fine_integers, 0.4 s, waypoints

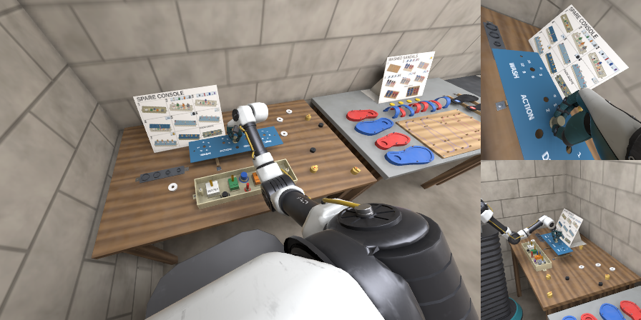R 599 -257 130, 1 0 -100, 91 42 1, 12, tips 15 32 124, 24 58 125, 6 60 125, -10 43 56, -22 42 51. Base. Head -25 52. Camera 63 -36 704, 55 -26 -79, -42 -91 0
59936,-25681,12954,16880,26399,41,1224,1527,3158,12407,2354,5788,12481,615,5976,12523,-1016,4260,5604,-2177,4164,5089,0,0,0,-4376,9092

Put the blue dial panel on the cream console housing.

50838,-23987,13806,16818,26528,17,0,1647,4404,12030,2250,5196,12290,602,5259,12200,-1030,4287,5566,-2109,4081,5151,1,-16,-1,-4355,9077
